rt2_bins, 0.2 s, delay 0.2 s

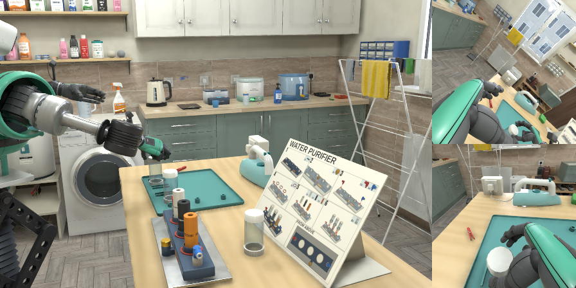R 552 -196 126, 45 43 -79, 70 -71 1, 64, tips 15 7 124, 24 87 126, 6 86 125, -10 41 66, -21 39 60. L 495 95 366, 1 -96 -27, -100 -4 8, 96, tips 15 12 123, 21 -106 124, 4 -106 125, -13 -107 122, -28 -104 102. Base. Camera -580 -1316 570, 79 56 -24, 58 -82 -2

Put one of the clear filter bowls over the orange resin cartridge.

0 128 128 127 128 128 128 123 128 130 128 128 125 128 128 125 128 128 128 128 128 128 128 128 128 128 128 128 128 0 128 128 128 128 128 128 128 128 128 128 128 128 128 128 128 128 128 128
